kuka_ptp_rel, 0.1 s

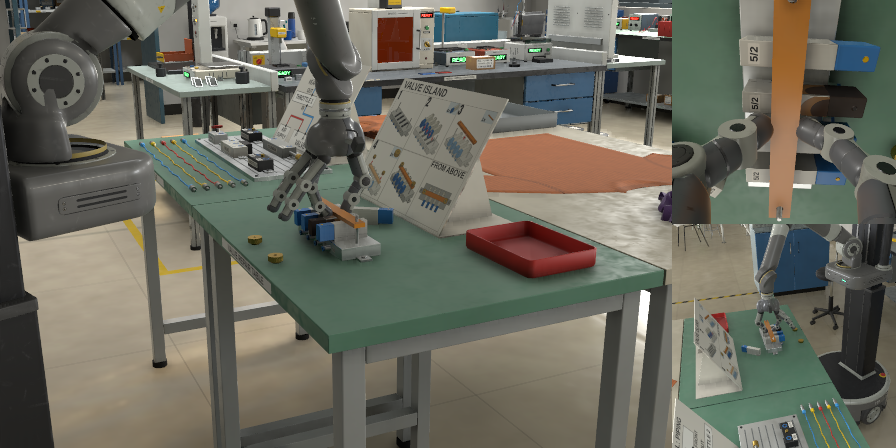R joints 19 49 34 98 -50 52 -142, 630 61 873, 1 0 -100, -94 34 0, 17, tips 0 -21 176, 30 117 163, 0 19 178, -30 118 162. Torso joints 788. Camera -409 -1048 1289, 65 70 -29, 73 -69 -1

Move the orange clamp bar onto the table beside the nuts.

GRIP(2.2)
SET_thumb({thumb_x 0.0, thumb_y -0.9, thumb_z -0.1})
SET_index({index_x 0.0, index_y -1.7, index_z 1.3})
SET_middle({middle_x 0.0, middle_y 0.9, middle_z -0.1})
SET_ring({ring_x 0.0, ring_y -2.3, ring_z 1.9})
